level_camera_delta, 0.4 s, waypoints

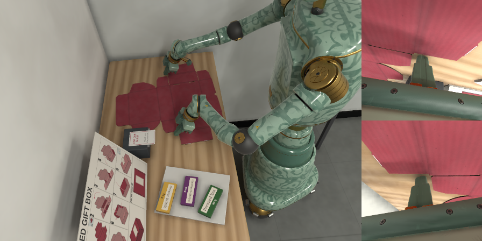R -171 1083 1217, -45 88 17, 14 25 -96, 0. L -107 1084 796, -53 84 -8, 14 0 -99, 0. Base. Camera 1099, -6 78 62, 100 8 0

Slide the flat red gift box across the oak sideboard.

R526502498501503500500 L511502506500502500500 B500500500
